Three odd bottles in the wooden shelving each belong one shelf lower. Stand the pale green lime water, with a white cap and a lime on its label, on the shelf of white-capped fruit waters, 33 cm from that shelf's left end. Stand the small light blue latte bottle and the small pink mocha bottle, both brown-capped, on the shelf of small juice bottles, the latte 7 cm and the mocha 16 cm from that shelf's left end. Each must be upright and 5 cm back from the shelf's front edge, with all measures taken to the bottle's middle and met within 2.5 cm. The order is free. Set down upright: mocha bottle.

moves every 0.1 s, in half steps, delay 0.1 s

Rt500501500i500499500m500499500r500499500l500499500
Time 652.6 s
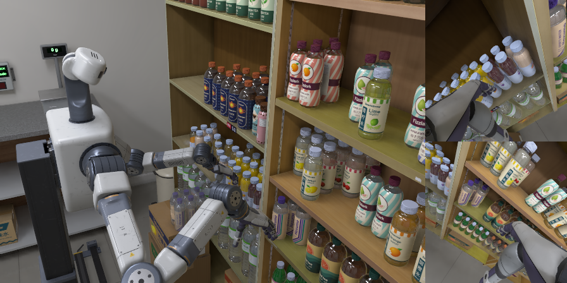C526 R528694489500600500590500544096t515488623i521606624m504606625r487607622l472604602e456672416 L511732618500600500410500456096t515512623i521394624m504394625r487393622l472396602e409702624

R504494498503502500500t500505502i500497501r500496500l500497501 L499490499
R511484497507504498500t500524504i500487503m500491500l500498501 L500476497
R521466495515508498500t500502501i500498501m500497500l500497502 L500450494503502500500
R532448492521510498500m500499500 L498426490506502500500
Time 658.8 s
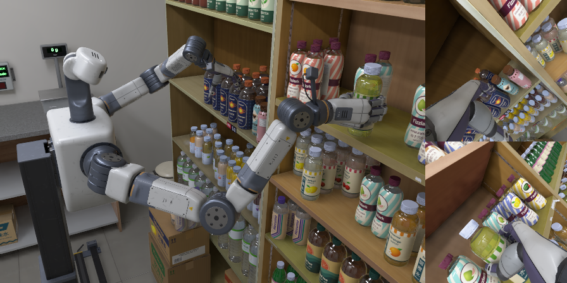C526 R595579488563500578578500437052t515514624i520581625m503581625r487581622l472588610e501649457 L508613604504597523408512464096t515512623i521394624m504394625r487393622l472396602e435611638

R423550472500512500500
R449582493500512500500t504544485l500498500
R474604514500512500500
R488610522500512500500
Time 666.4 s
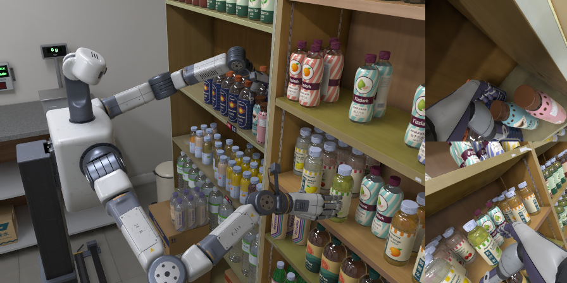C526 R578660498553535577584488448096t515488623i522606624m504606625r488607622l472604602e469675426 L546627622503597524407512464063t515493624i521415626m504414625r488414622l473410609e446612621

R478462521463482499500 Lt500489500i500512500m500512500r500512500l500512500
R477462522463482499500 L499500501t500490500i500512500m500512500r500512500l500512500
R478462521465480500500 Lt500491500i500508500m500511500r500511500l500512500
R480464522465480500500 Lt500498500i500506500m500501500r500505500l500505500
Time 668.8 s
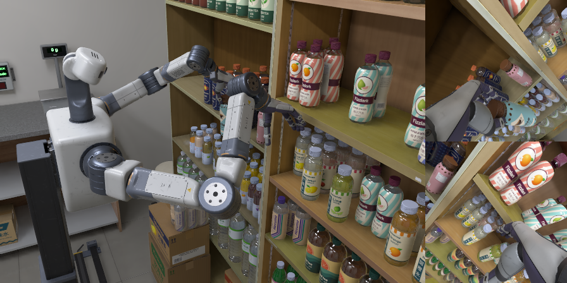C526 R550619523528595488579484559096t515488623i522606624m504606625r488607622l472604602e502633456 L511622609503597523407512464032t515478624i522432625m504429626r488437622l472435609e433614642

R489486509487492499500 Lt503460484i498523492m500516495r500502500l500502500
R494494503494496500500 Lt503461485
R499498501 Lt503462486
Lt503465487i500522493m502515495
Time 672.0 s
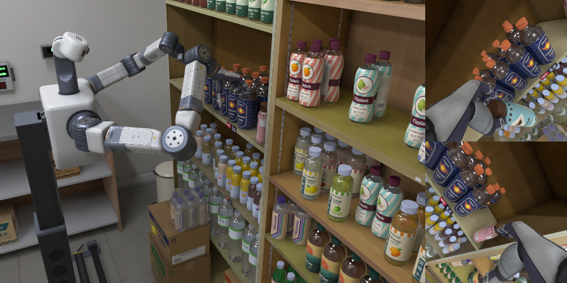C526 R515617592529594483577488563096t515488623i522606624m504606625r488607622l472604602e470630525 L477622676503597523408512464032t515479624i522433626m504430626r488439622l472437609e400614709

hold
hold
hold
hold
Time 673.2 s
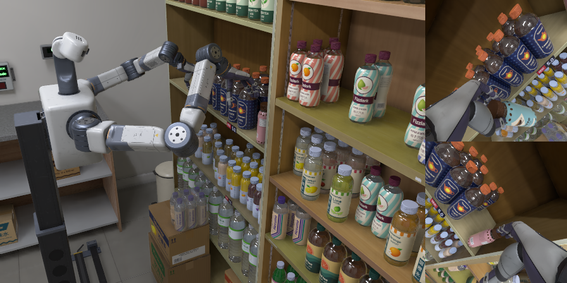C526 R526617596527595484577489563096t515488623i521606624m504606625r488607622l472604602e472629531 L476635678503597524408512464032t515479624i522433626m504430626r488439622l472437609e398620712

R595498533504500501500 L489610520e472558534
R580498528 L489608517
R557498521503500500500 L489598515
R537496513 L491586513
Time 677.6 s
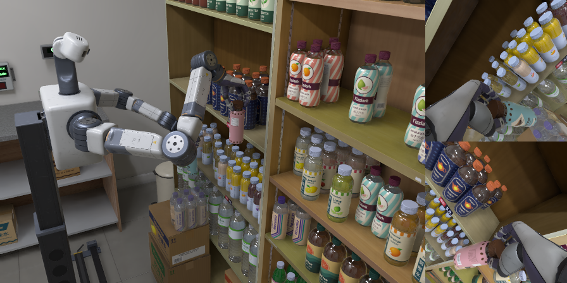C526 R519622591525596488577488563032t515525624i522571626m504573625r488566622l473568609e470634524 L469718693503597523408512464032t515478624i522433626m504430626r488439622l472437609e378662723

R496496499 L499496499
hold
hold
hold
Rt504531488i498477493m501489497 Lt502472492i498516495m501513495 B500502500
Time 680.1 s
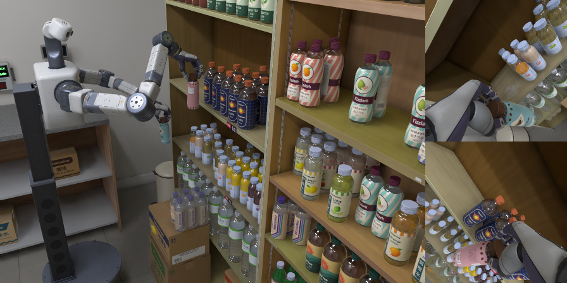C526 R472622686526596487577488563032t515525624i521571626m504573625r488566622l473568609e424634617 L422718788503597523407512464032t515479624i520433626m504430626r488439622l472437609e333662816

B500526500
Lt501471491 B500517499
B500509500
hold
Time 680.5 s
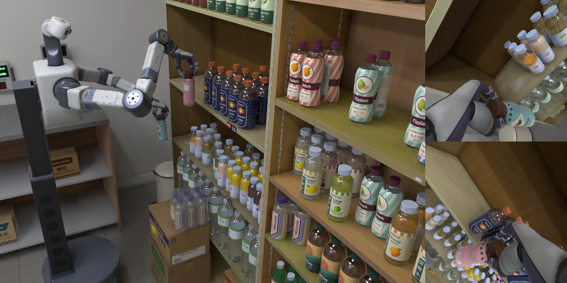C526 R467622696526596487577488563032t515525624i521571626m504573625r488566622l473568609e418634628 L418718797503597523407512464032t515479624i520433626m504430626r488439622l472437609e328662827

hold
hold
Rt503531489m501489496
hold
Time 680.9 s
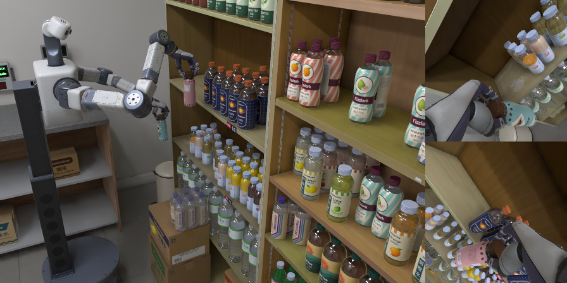C526 R468622695525596488577488563032t515525624i521571626m504573625r488566622l473568609e418634628 L418718796503597524407512464032t515479624i520433626m504430626r488439622l472437609e327662828

hold
hold
hold
R499500499 L501498499
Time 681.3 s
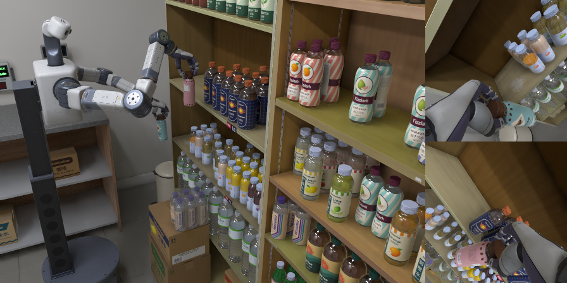C526 R467622695525596488577488563032t515524624i521570626m504572625r488566622l473568609e418634628 L418718797503597523407512464032t515479624i520433626m504430626r488439622l472437609e327662828

R499506499 L510500507
R497518500 L523502516
R497534500 L542504528500500503500
R497550500 L561508537
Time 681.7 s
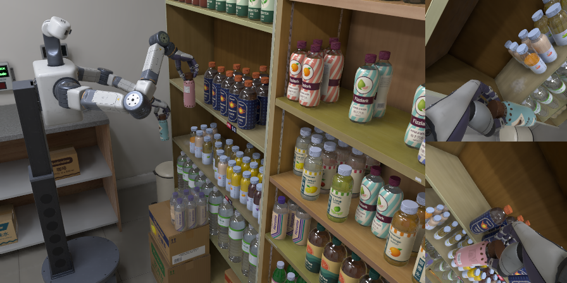C526 R467625695525596488577488563032t515524624i521570626m504572625r488566622l473568609e418635628 L421718799503597523407511464032t515479624i520433626m504430626r488439622l472437609e328662827

R500566500 L571510544500500503500
R500580497 L575510548e544492473
R499586499 L577510550500500503500
R499588499 L575510548
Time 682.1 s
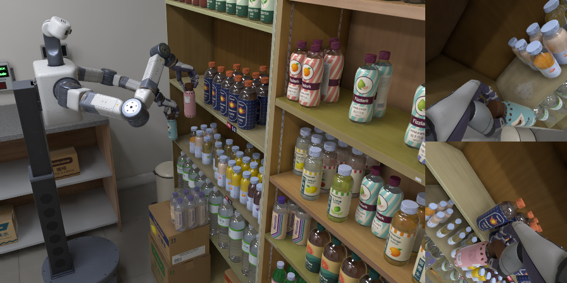C526 R467641695525596487577488563032t515524624i521570626m504572625r488566622l473568609e415644621 L437721810500597523407508464032t515479624i520433626m504430626r488439622l472437609e338661822

R497586500 L565510541t500471491i500516495
R497582500 L552510532500500500500
R497570500 L532512519
R497558500 L516516509
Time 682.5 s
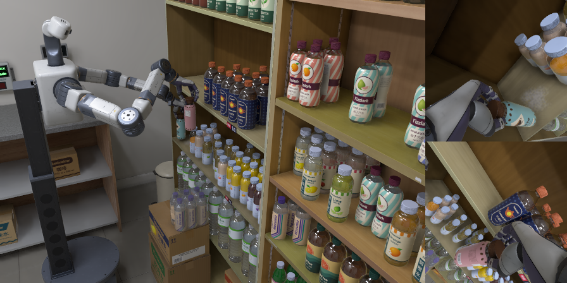C526 R467657695525596487577488563032t515524624i521570626m504572625r488566622l473568609e412650618 L447724816499597523407507464032t514479624i521433626m504430626r488439622l472437609e344662816

R496540499 L504518504
R496524499 L500516503
R497510500 L499508501
L499502499
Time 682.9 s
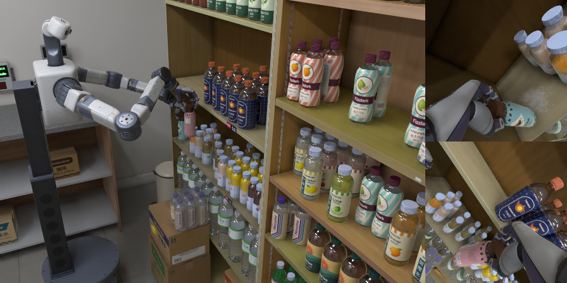C526 R467664695525596488577488563032t515524624i521570626m504572625r488566622l473568609e410654615 L448727817499597523407508464032t514479624i521433626m504430626r488439622l472437609e346663813

hold
hold
R499496499
Lt502471492
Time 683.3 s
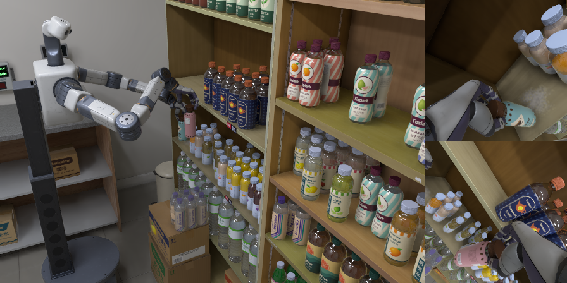C526 R467665695525596488577488563032t515524624i521570626m504572625r488566622l473568609e409654615 L448728817499597523407508464032t514479624i521433626m504430626r488439622l472437609e346664813

R497498500 L500500500t501478495i499512497m500510497
R493504510 L500498500t500492499i500504499m500503499
R488512524500498500500 Lt500501500i500499500m500499500r500499500l500499500
R480524545500496500500e509510519 L497496500t500502500i500497500m500497500r500496500l500496500
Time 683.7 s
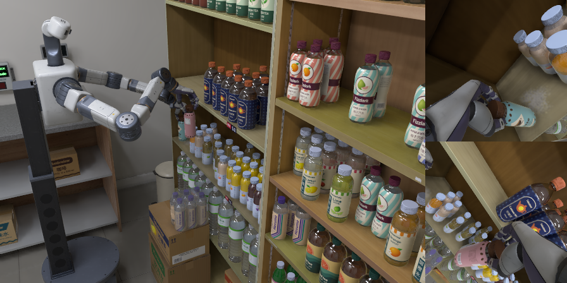C526 R467665696525596488577488563032t515524624i521570626m504572625r488566622l473568609e410654615 L449728817499597523407508464034t514480625i521433626m504430626r488439622l472437609e346664813

R471534560500496500500 L499492501t500504500i500495500m500495500r500494500l500494500
R467540571500496500500 L499482501501500499500t500514499i500482499m500485499r500479500l499479501
R464542573500494500500 L497468500503500494500t501524499i500467498m500478500r500470500l499471497e494484516
R466542575499494499500 L491454497505500488500t501519500i500476499m500480500r500476500l500478497e487480526
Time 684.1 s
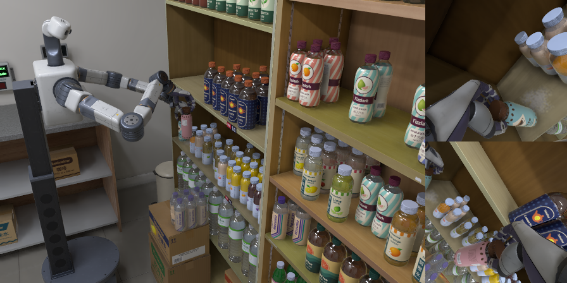C526 R461673708526596488575488565032t515524624i521570626m504572625r488566622l473568609e412658621 L449725817500597524407509464056t514490624i521419626m504418626r487424622l471421611e346663813

R466542575499494499500 L483444492507500487500t500509500i500490500m500489500r500484499l502490497
R466544575 L457458479t500501500i500502500l501497499
R466542572500496500500 L428478469l500497499
R466542572500494500500 L408492458i500501500
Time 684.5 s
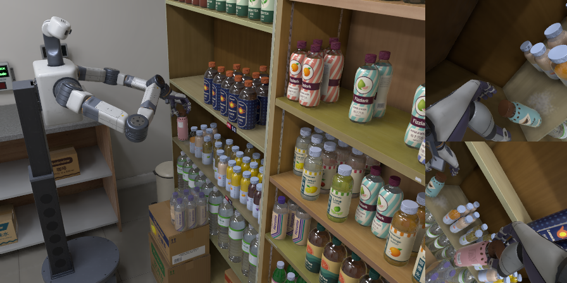C526 R455682723526596488573488567032t515524624i521570626m504572625r488566622l473568609e414664632 L443717814506596527408516465085t515503624i521403625m504403626r487403621l472405607e341660820

R466542572500494500500 L399496453e441504540
R466542572500494500500 L395500451e445502536
R466542572 L397500459e445502533
R467544573500496500500 L399500488e435500535
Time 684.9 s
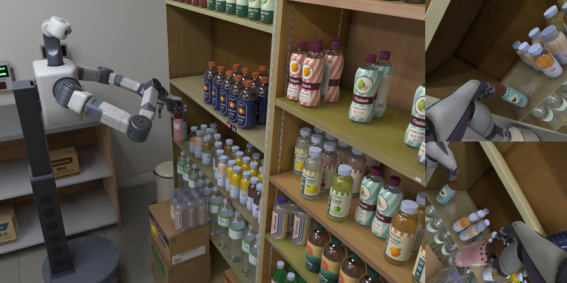C526 R448691737527596489570488570032t515524624i521570626m504572625r488566622l473568609e415669643 L424715805507596527408517465085t515503624i521403625m504403626r487402621l472403606e329661828

R467542573500494500500 L409500527e422490540
R466542575500494500500 L422500567e410484542
R466542575499494499500 L435500587e409476539
R466542575 L443500600e409472533
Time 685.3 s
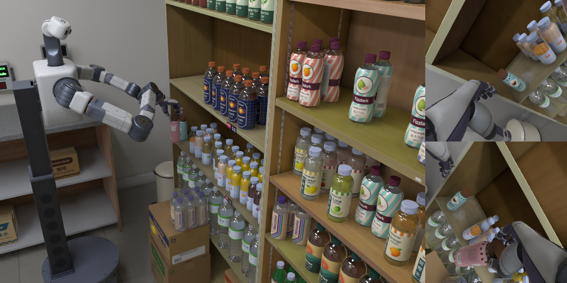C526 R441700752527596490568489573032t515524624i521570626m504572625r488566622l473568609e413674656 L407715811507596527408516465085t515503624i521403625m504403626r487402621l472403606e314659835

R466542572500496500500 L446498600500500500500e412468527
R466542572500494500500 L446498600
R467542571500494500500 L447498598
R470542573500494500500e480510563 L451498591
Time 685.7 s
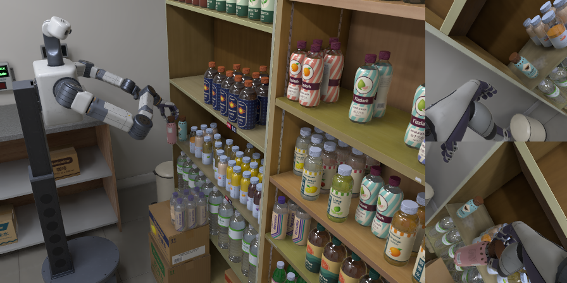C526 R434710768527596490565489575032t515524624i521570626m504572625r488566622l473568609e409679672 L394715833506596527408516465085t515503624i521403625m504403626r487402621l472403606e292652841

R476542576500494500500e480506566 L456498579
R496540575e480500566 L468498558
R520536573500496500500 L480500539
R550526563
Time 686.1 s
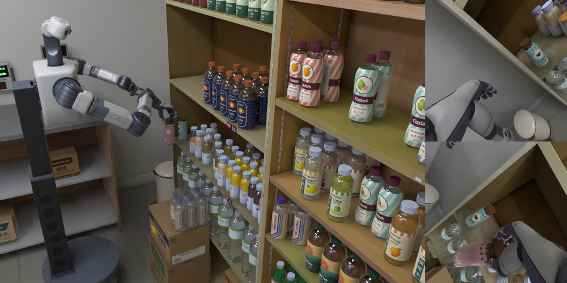C526 R431717781528596490563490577032t515524624i521570626m504572625r488566622l473568609e406680682 L388715845506596527408516465085t515503624i521403625m504403626r487402621l472403606e284649841

R571518553 L497500506
R584512545e492466555
R584510539e499448557
R575510534e499440557
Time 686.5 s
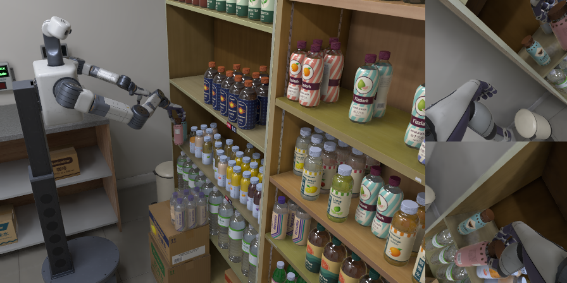C526 R445722792527596490562491578032t515524624i521570626m504572625r488566622l473568609e403676694 L387715847506596527408516465085t515503624i521403625m504403626r487402621l472403606e283649841

R565508527e493444554
R543510518e489464541
R524512509e488482527
R510516504e489496517
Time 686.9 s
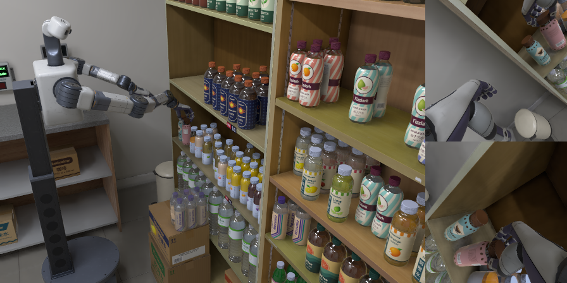C526 R456725797527596490562490578032t515524624i521570626m504572625r488566622l473568609e401666705 L387715847506596527408516465085t515503624i521403625m504403626r487402621l472403606e283649841

R503516500
hold
hold
R500498500
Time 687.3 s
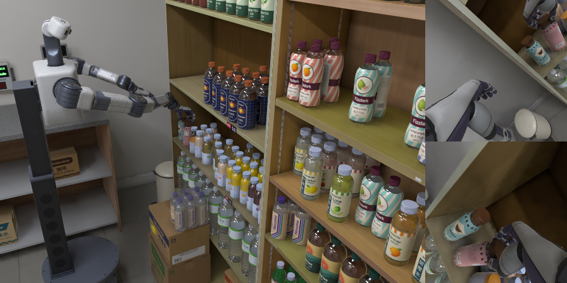C526 R457728797527596491562490578032t515524624i521570626m504572625r488566622l473568609e399666707 L387715847506596527408516465085t515503624i521403625m504403626r487402621l472403606e283649841

hold
hold
Rt502517496i499488497m500495498
Rt501500500i500499500m500499500
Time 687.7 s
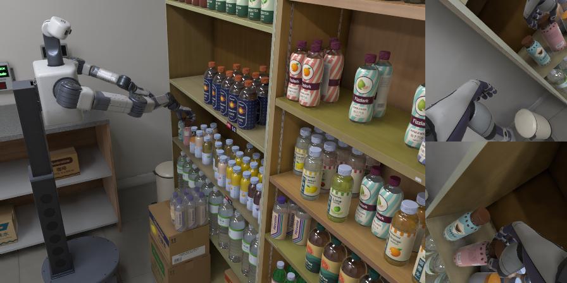C526 R457728797528596491562490578033t515524624i521570626m504572625r488566622l473568609e399666707 L387715847506596527408516465085t515503624i521403625m504403626r487402621l472403606e283649841

R500496500t500498500i500502500m500502500r500502500l500502500
R500492500t500497500i500504500m500504500r500505500l500505500
R499480499501500496500t500489499i500510499m500511500r500512500l500514500
R496466499504500493500t500476499i500523499m500522500r500520500l499523499
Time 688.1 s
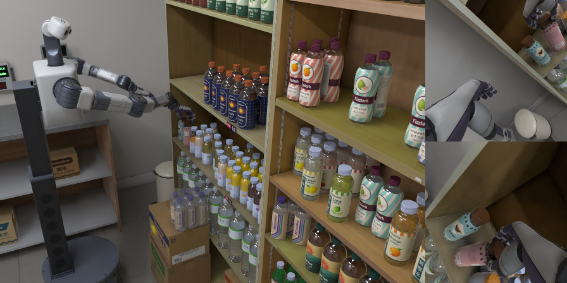C526 R457727798528596491562490578040t515520624i521574626m504576625r488570622l473571609e399665707 L387715847506596527408516465085t515503624i521403625m504403626r487402621l472403606e283649841

R490452493505500488500t500475499i500525499m500522500r500525500l500523497
R478446488505500488500t500485500i500515500m500512500e537486455
R450460475t500496500i500503500r500510499l500505498e539492443
R421482462e533504438
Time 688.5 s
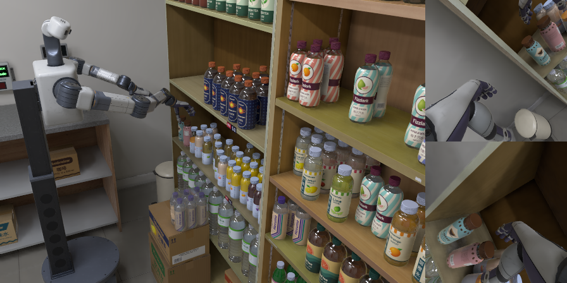C526 R454717796535594494561482577088t515495624i521599625m504598625r488596622l473595607e405664700 L387715847506596527408516465085t515503624i521403625m504403626r487402621l472403606e283649841

R399496453500500500500e525518435
R393500450e516522444
R398500451e510520454
R411502458e505518469
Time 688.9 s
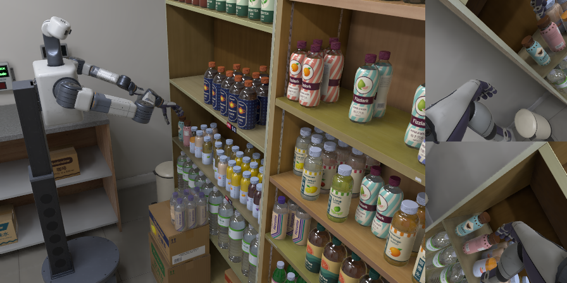C526 R435716787536593495560481577086t515496624i521597625m504597625r488598621l472597606e410666688 L387715847506596527408516465085t515503624i521403625m504403626r487402621l472403606e283649841

R432500470e502512480
R455502480
R478502491
hold
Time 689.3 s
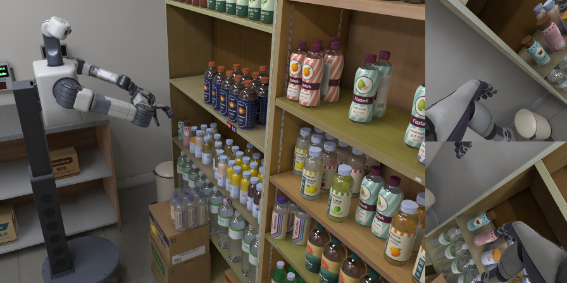C526 R423715781536593495561481577086t515496624i521597625m504597625r488598621l472597606e411669683 L387715847506596527408516465085t515503624i521403625m504403626r487402621l472403606e283649841

hold
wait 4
R501500501
hold
hold
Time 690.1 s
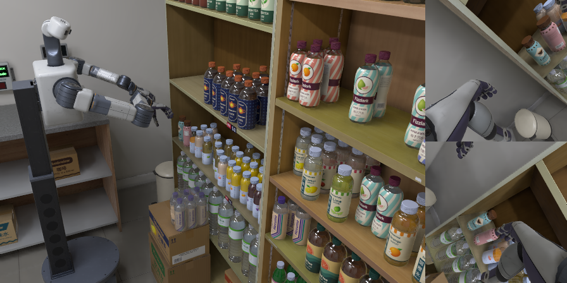C526 R423716781535593494561482577086t515496624i521597625m504597625r488598621l472597606e411669683 L387715847506596527408516465085t515503624i521403625m504403626r487402621l472403606e283649841

hold
hold
hold
hold
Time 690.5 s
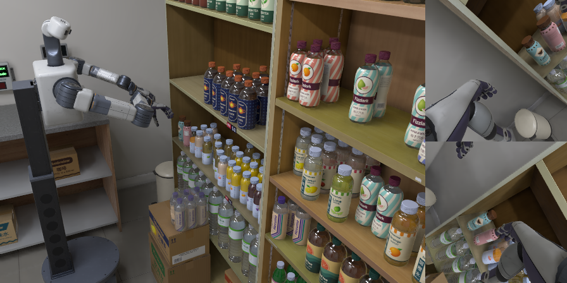C526 R423716781535593494561482577086t515496624i521597625m504597625r488598621l472597606e411669683 L387715847506596527408516465085t515503624i521403625m504403626r487402621l472403606e283649841

hold
hold
hold
hold
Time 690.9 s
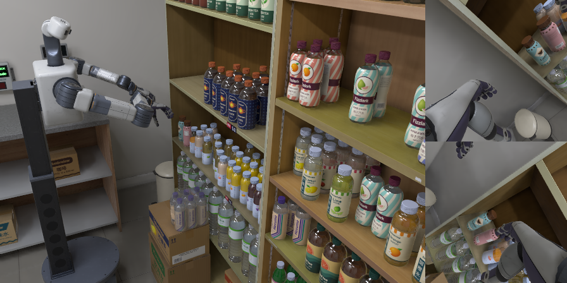C526 R423716781535593494561482577086t515496624i521597625m504597625r488598621l472597606e411669683 L387715847506596527408516465085t515503624i521403625m504403626r487402621l472403606e283649841

done
